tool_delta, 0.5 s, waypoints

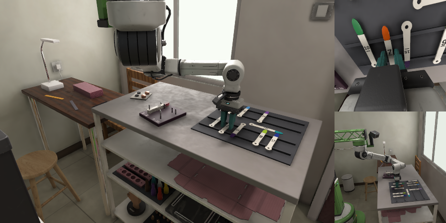R 245 445 783, 0 100 0, 78 0 -63, 24. Base. Camera 1321, -1 44 90, 100 1 0

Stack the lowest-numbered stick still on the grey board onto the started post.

R501500494500500500487 B500500500
